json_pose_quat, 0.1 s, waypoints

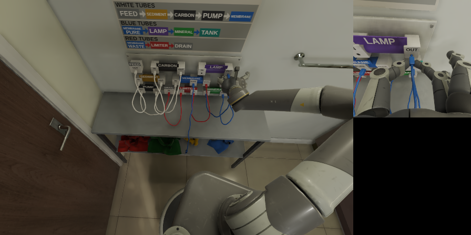R 721 161 1065, 85 24 -47, 28 -96 1, 7, tips 0 -17 175, 30 94 176, 0 13 178, -30 95 176. Base. Head 22 60. Camera 2 182 1770, 47 19 -86, 37 -93 0
{"arm": {"position": [0.721, 0.161, 1.065], "rotation": [0.069, -0.849, -0.125, -0.509], "gripper": 0.007, "thumb": [0.000, -0.017, 0.175], "index": [0.030, 0.094, 0.176], "middle": [0.000, 0.013, 0.178], "ring": [-0.030, 0.095, 0.176]}, "base": [0.000, 0.000, 0.000], "head": [0.382, 1.044]}

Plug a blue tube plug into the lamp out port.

{"arm": {"position": [0.724, 0.162, 1.067], "rotation": [0.079, -0.828, -0.122, -0.542], "gripper": 0.000, "thumb": [0.000, 0.005, 0.165], "middle": [0.000, -0.020, 0.159], "ring": [-0.030, 0.094, 0.176]}}
